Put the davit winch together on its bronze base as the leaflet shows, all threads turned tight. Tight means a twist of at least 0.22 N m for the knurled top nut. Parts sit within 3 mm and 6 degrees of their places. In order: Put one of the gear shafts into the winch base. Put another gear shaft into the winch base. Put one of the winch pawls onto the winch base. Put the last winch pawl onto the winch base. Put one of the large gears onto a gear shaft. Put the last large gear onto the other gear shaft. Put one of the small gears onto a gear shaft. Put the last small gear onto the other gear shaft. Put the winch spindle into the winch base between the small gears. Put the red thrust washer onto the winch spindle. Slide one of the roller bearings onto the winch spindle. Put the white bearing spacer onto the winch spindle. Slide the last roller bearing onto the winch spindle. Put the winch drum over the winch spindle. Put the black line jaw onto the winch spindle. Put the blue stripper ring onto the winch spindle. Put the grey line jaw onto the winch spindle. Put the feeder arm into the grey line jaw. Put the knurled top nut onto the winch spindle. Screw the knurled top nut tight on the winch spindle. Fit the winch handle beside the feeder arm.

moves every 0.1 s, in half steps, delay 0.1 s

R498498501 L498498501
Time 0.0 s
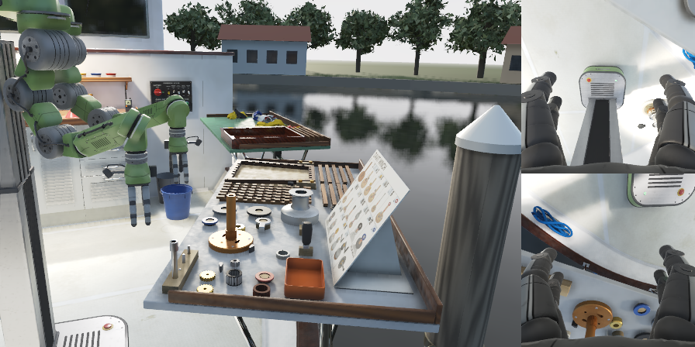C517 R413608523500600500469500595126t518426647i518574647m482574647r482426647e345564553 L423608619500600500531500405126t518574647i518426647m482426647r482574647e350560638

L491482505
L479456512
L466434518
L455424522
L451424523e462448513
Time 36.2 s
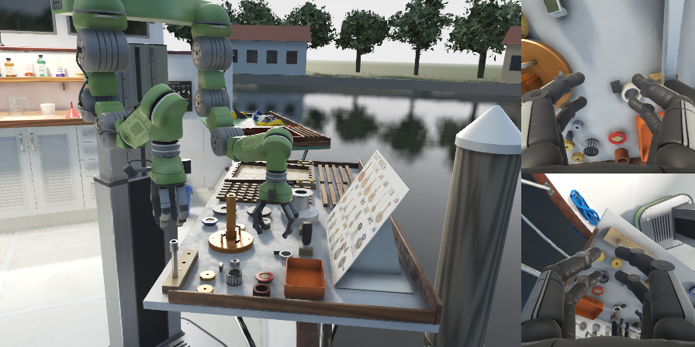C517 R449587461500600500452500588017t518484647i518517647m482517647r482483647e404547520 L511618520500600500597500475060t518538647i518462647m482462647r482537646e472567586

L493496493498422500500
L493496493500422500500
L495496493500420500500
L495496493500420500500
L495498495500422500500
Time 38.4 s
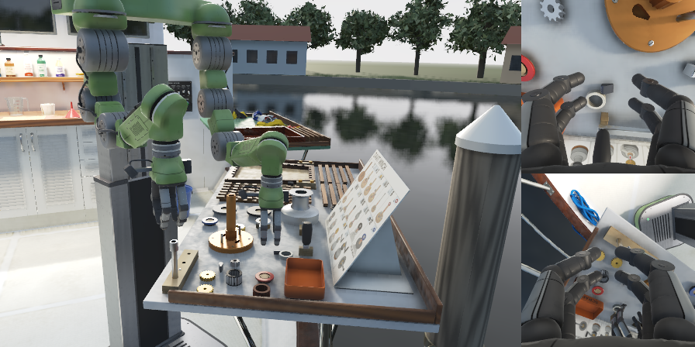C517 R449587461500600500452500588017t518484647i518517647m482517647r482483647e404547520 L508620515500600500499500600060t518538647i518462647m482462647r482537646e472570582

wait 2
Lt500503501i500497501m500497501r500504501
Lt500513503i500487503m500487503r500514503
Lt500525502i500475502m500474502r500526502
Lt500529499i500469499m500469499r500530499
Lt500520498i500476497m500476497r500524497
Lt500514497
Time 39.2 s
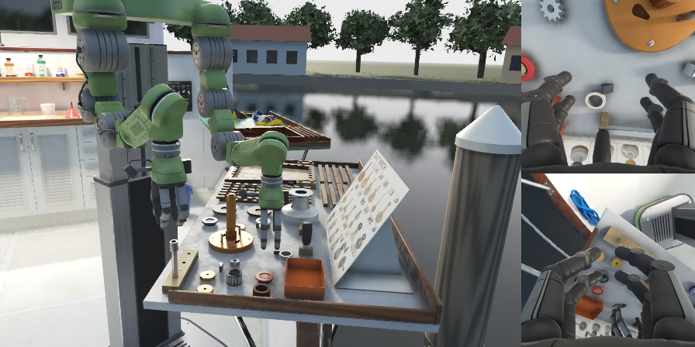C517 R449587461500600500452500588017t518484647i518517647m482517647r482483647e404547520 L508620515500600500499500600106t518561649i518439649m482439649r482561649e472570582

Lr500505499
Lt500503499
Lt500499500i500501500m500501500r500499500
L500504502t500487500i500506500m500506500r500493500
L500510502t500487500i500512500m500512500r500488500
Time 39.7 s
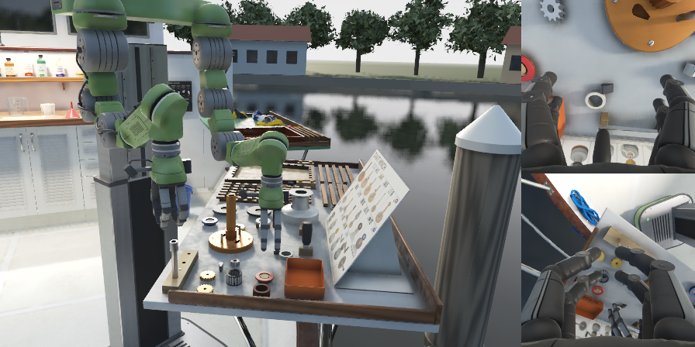C517 R449587461500600500452500588017t518484647i518517647m482517647r482483647e404547520 L508620515500600500499500600126t518573647i518427647m482427647r482573647e472570582

L500516502t500489500i500511500m500511500r500488500
L498518502t500493500i500511500m500511500r500489500
L500518502t500495500i500511500m500511500r500489500
L499518504t500495500i500511500m500511500r500489500
L499512504t500495500i500511500m500511500r500489500
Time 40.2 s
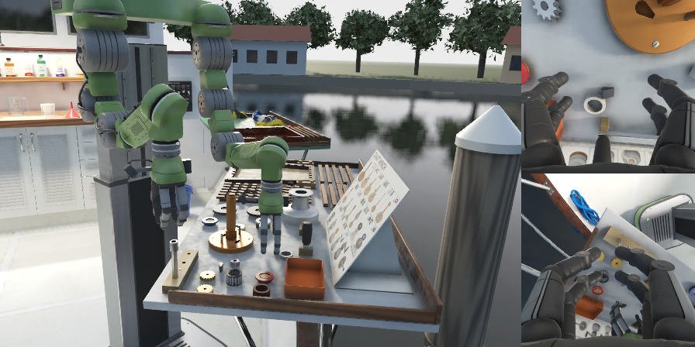C517 R449587461500600500452500588017t518484647i518517647m482517647r482483647e404547520 L508625515500600500499500600096t518557647i518445647m482445647r482555647e472571583

R499498504 Lt500494500i500511498m500511498r500489497
L500500502t500493500i500511493m500511493r500489492
Lt500492500i500512488m500512488r500488487
Lt500491497i500512486m500512486r500488487
Lt500491493i500511490m500511490r500489491
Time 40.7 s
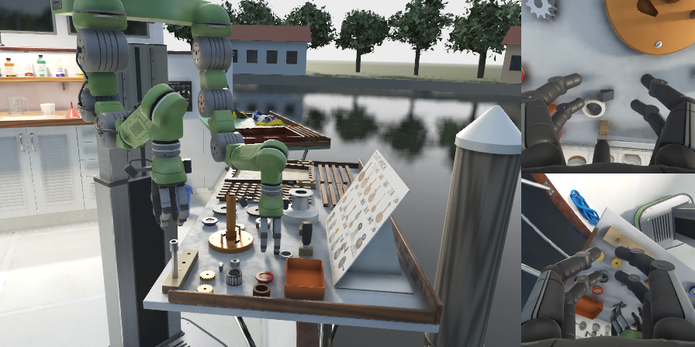C517 R449587462500600500452500588017t518484647i518517647m482517647r482483647e404547520 L508626515500600500499500600067t518547647i518464638m482464638r482536637e472572583

Lt500491490i500508495m500509495r500496496
Lt500490487i500503498m500503498r500498498
Lt500489490i500503499m500503499r500497499
Lt500491494i500502500m500501500r500497500
Lt500497502i500502500m500502500r500498500
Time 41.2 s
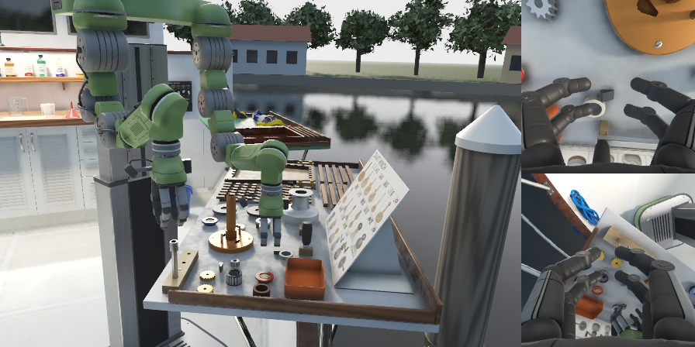C517 R449587462500600500452500588017t518484647i518517647m482517647r482483647e404547520 L508626515500600500499500600041t518530632i518473630m482473630r482528630e472572583

Lt500503504i500507498m500507498r500494498
Lt500505501i500500501m500501500r500499500
Lt500499497i500499501
Li500497501m500497501
hold
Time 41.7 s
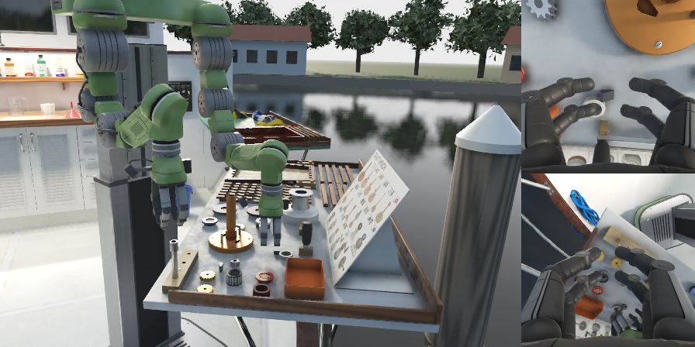C517 R449587462500600500452500588017t518484647i518517647m482517647r482483647e404547520 L508626515500600500499500600039t518530632i518475631m482476630r482525630e472572583

Lt500497499
hold
Lt500498500
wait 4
L498502502
L498518500
L498532500
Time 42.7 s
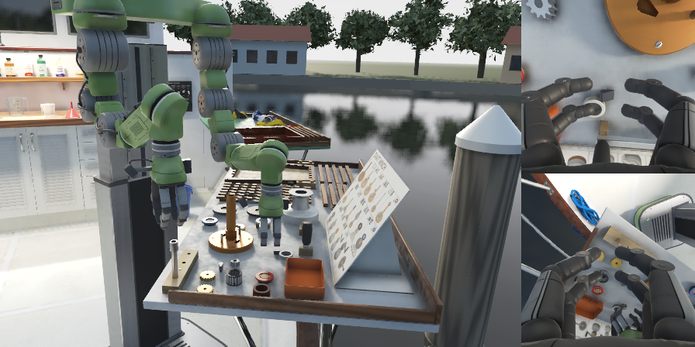C517 R449587462500600500452500588017t518484647i518517647m482517647r482483647e404547520 L508626515500600500499500600035t518526631i518474631m482475630r482525630e472572583

L500536500
L500530500
L498524502
L497518504
L500508502
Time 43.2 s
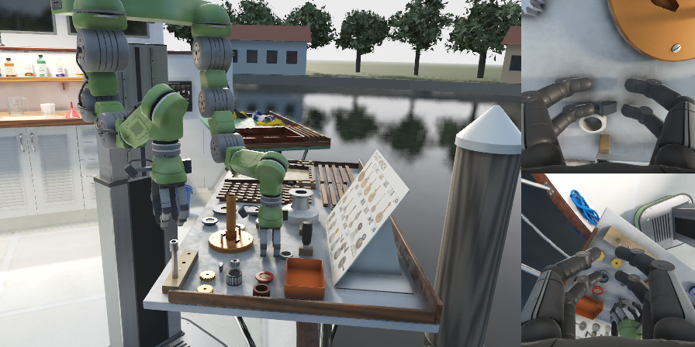C517 R449587462500600500452500588017t518484647i518517647m482517647r482483647e404547520 L507635514500600500499500600035t518526631i518474631m482475630r482525630e472572583

L500502502
hold
Lt500497500i500503500m500503500r500497500
Lt500491500i500509500m500509500r500491500
Lt500488500i500512500m500512500r500488500
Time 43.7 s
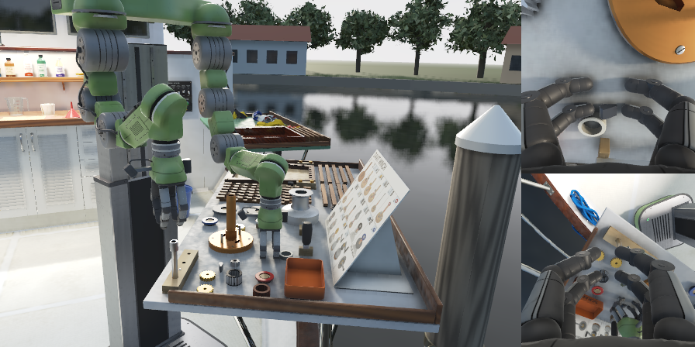C517 R449587462500600500452500588017t518484647i518517647m482517647r482483647e404547520 L507635514500600500499500600034t518525631i518475630m482475630r482525630e472572583

Lt500490500i500512500m500512500r500489500
Lt500493500i500505500m500501500r500499500
Lt500499500m500501499r500499499
Lt500506499i500501499m500504498r500496498
Lt500505499i500503498m500507498r500494498
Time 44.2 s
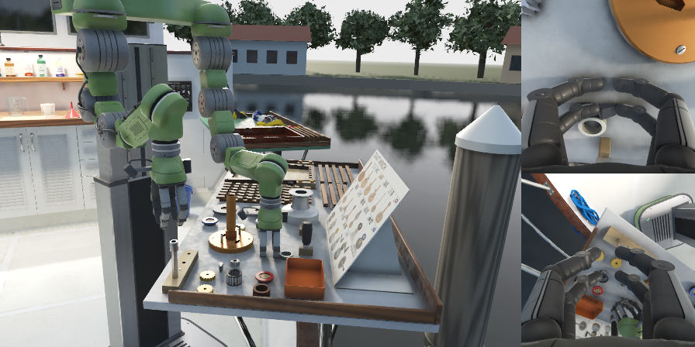C517 R449587462500600500452500588017t518484647i518517647m482517647r482483647e404547520 L507635514500600500499500600010t518513630i518487630m482482631r482518630e472572583

L499498504m500507498
L499488504r500494498
L499476504
L500470502t500500499i500501499m500506497r500493497
L500474502t500499499i500502499m500506497
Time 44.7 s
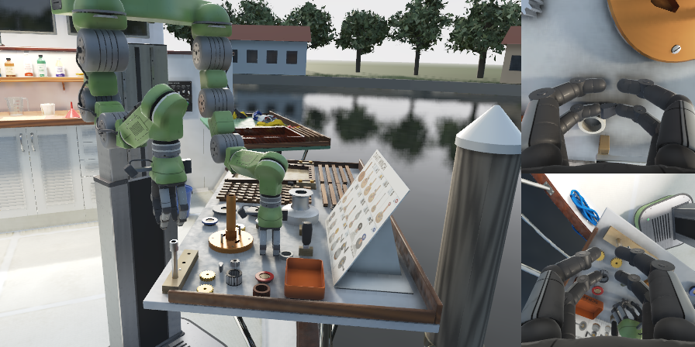C517 R449587462500600500452500588017t518484647i518517647m482517647r482483647e404547520 L507633514500600500499500600011t518517629i518490629m482484630r482518631e472572583

L500484502
Li500501500
hold
hold
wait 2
L499464504
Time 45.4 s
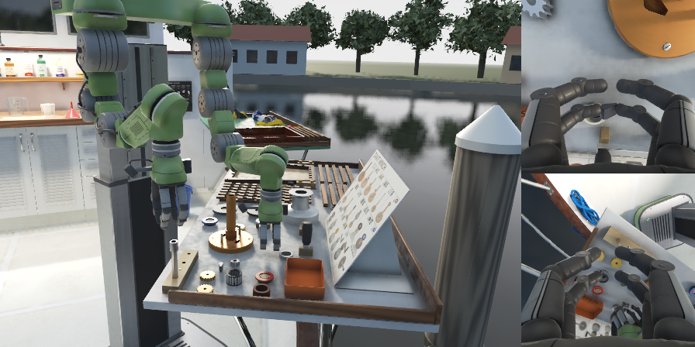C517 R449587462500600500452500588017t518484647i518517647m482517647r482483647e404547520 L508630514500600500499500600009t518516629i518491628m482485630r482518631e472572583

L500426502
L500398500498502498500
L498388502500506498500
L498384502501516496500
L497386504499528492500
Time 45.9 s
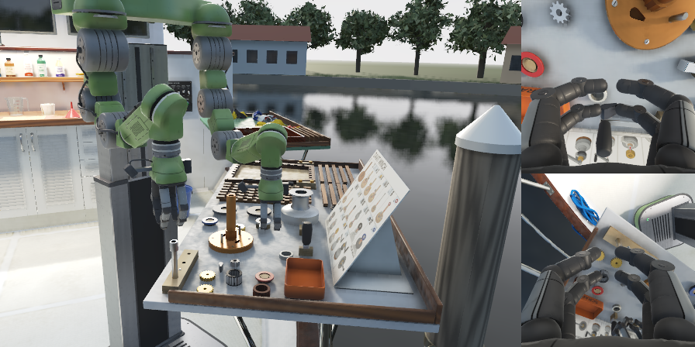C517 R449587462500600500452500588017t518484647i518517647m482517647r482483647e404547520 L507608514501600499502501600009t518516629i518491628m482485630r482518631e473567580

L485392516501542486500
L469402533501554482500
L453434556504564476500
L440468570507570473500
L436490570512572470500
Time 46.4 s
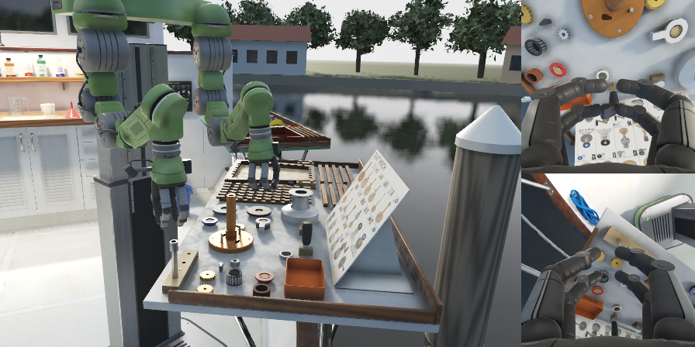C517 R449587461500600500452500588017t518484647i518517647m482517647r482483647e404547520 L501586522516599496545496589009t518516629i518491628m482485630r482518631e464559591

L442500562516572466500
L444508553519572465500
L445514543521568463500
L446518531525564462500
L445522522528562460500
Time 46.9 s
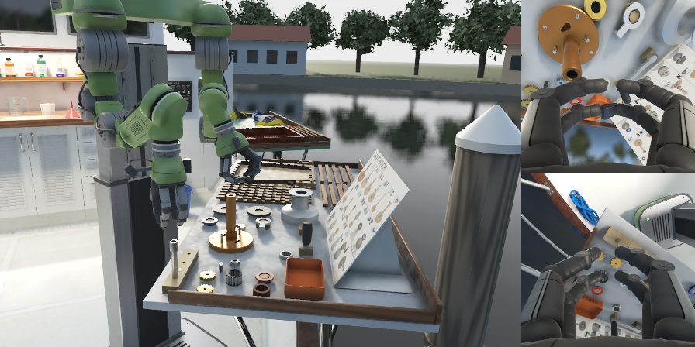C517 R449587462500600500452500588017t518484647i518517647m482517647r482483647e404547520 L488587534540591493581468549009t518516629i518491628m482485630r482518631e457562609

L446526515530560459500
L450528509534558458500
L455530502538554458500
L458530496540552459500
L458530494543548457500
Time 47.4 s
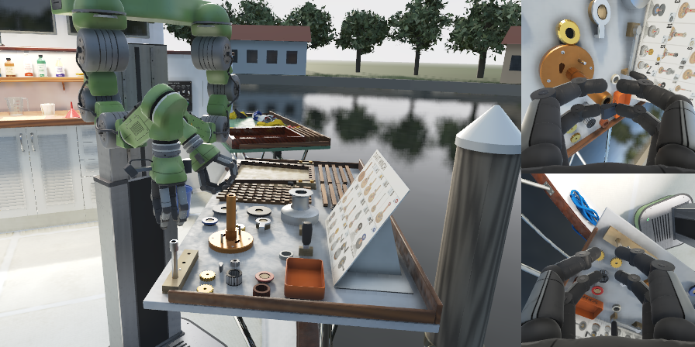C517 R449587462500600500452500588017t518484647i518517647m482517647r482483647e404547520 L476593537567574489573433490009t518516629i518491628m482485630r482518631e457562616

L461530493547546456500
L463530491549542456500
L465528491552538459500
L467530492554534459500
L469532494558532460500
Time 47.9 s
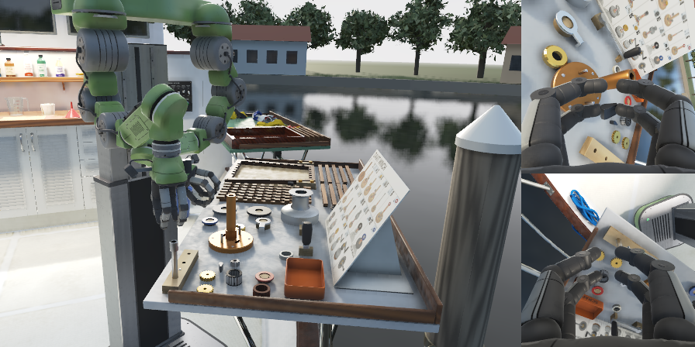C517 R449587462500600500452500588017t518484647i518517647m482517647r482483647e404547520 L466601534587547485525431432009t518516629i518491628m482485630r482518631e452561606

L472534495560530460500
L478534496562526461500
L482536497564522461500
L484540499563518465500
L488548500550512473500
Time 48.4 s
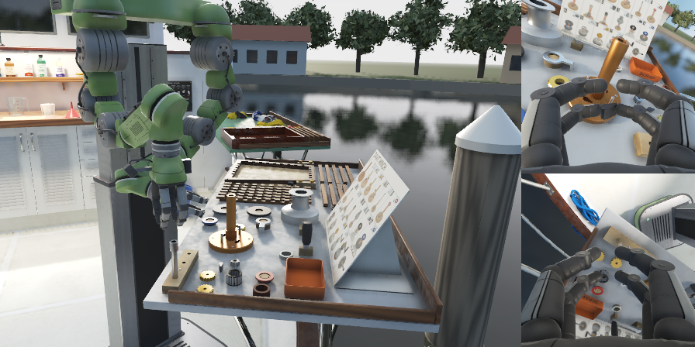C517 R449587462500600500452500588017t518484647i518517647m482517647r482483647e404547520 L460608532595525483490472404009t518516629i518491628m482485630r482518631e444561597

L490556500532508483500e463504461
L494550501515504495500
L498536502
L501520504500500502500
L501506504
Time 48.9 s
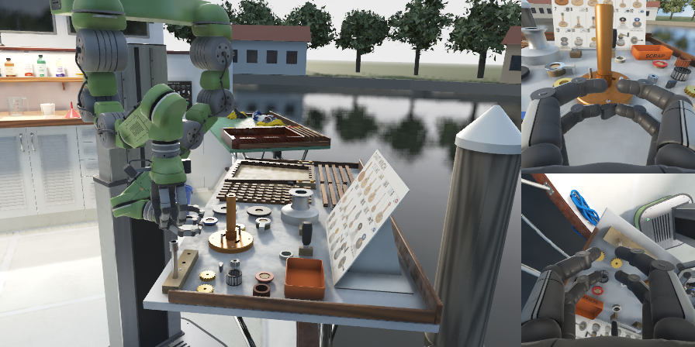C517 R449587461500600500452500588017t518484647i518517647m482517647r482483647e404547520 L458621531597515482482500402009t518516629i518491628m482485630r482518631e436563588

hold
hold
hold
hold
L500506502500500498500
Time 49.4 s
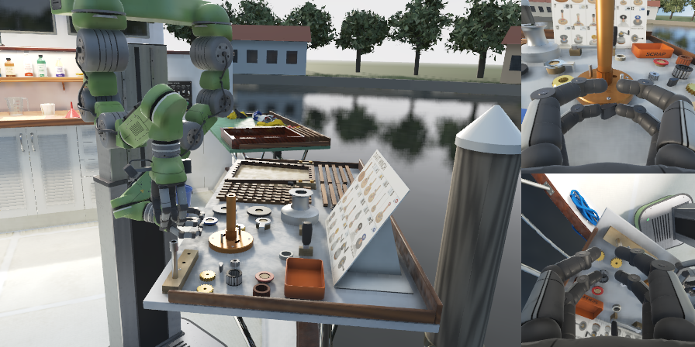C517 R449587462500600500452500588017t518484647i518517647m482517647r482483647e404547520 L458621531597516482482500402009t518516629i518491628m482485630r482518631e436563588

L500514502499500496500
L499518504499500494500e490514490
Re500500500 L497518504499500494500e491518492
L498518502499500496500
L500516502499500496500
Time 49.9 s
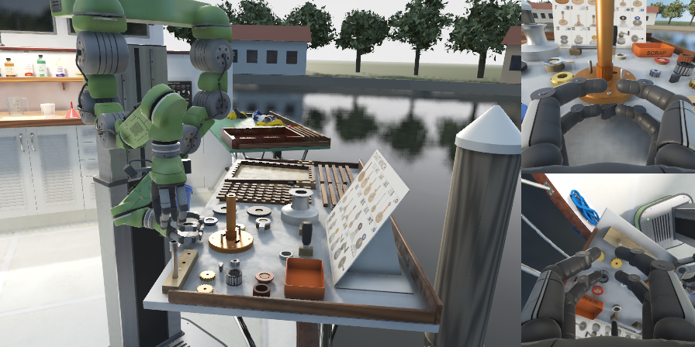C517 R449587461500600500452500588017t518484647i518517647m482517647r482483647e404547520 L458625531598511482482500402009t518516629i518491628m482485630r482518631e433566586

Lt500503501i500495501m500501499r500497497
Lt500509502i500487502m500493500r500505499
Lt500512502i500481502m500488501r500510499
Li500484502m500487501r500511500
L500500502m500492501
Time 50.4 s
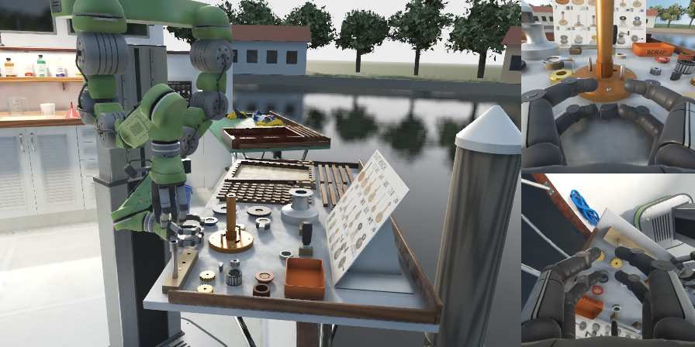C517 R449587461500600500452500588017t518484647i518517647m482517647r482483647e404547520 L458627531598510482482501402036t518527631i518475630m482475630r482525630e432567585

hold
Lr500501500
hold
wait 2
L499470504500500502500
L499446504501500506500
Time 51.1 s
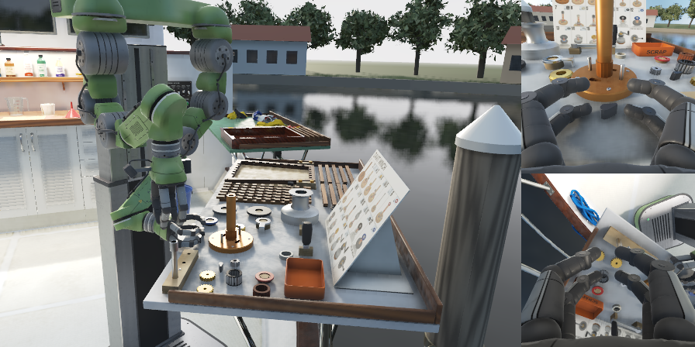C517 R449587461500600500452500588017t518484647i518517647m482517647r482483647e404547520 L458626531598510482482501402042t518529631i518471631m482472631r482529630e433566586

L501448504503500517500
L503466505507500530500
L504476503507500538500
L502478502507500540500
L500478500507500538500
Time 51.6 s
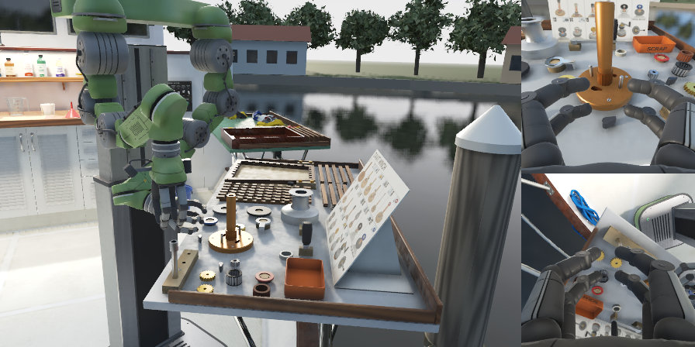C517 R449587462500600500452500588017t518484647i518517647m482517647r482483647e404547520 L458617531593534483482501402042t518529631i518471631m482472631r482529630e444561597

L500478500507500538500
L502480502507500540500
L504480503507500540500
L504480503507500538500
L502482502507498538500
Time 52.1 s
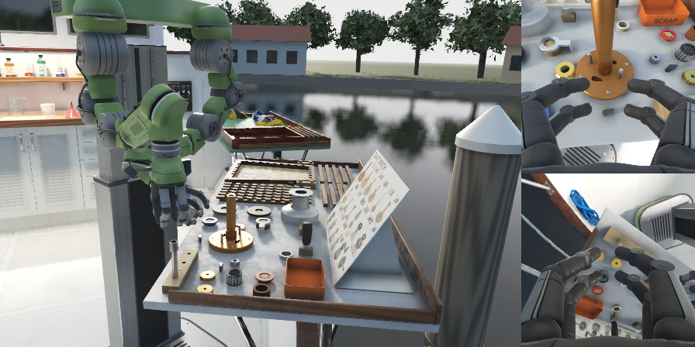C517 R449587461500600500452500588017t518484647i518517647m482517647r482483647e404547520 L458613531574565486481500402042t518529631i518471631m482472631r482529630e452558605

L502488502507498538500
L502494502508500534500
L502504500506500523500
L500512502502500513500
L500510502501500506500
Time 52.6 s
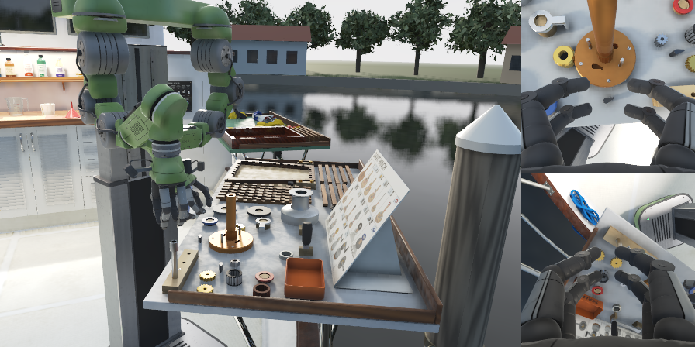C517 R449587462500600500452500588017t518484647i518517647m482517647r482483647e404547520 L458612531554584491482501402042t518529631i518471631m482472631r482529630e454557608

L499504504500500502500
hold
hold
hold
Lt500505506i500495506m500494506r500505506
Lt500516513i500481514m500480514r500519514
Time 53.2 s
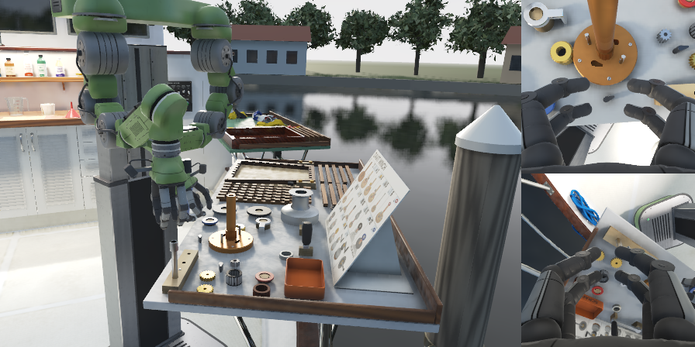C517 R449587462500600500452500588017t518484647i518517647m482517647r482483647e404547520 L458613532552585491482500402042t518529631i518471631m482471631r482529631e455557609

Lt500531516i500465516m500465516r500535516
Lt500535510i500462509m500462509r500538509
Lt500528503i500474502
Lt500515499i500488499m500488499r500512499
hold
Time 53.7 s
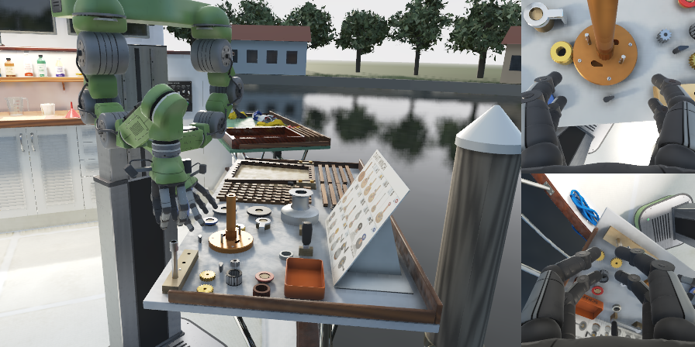C517 R449587462500600500452500588017t518484647i518517647m482517647r482483647e404547520 L458613532552585491482500402122t518568648i518429647m482429647r482570647e455557609

hold
L494502501489482504500t500495500i500503500m500504500r500496500
L487504502480462510500t500489500i500509500m500509500r500490500
L487506502471446515500t500488500i500512500m500512500r500487500
L491510502468436517500t500491500i500511500m500512500r500488500
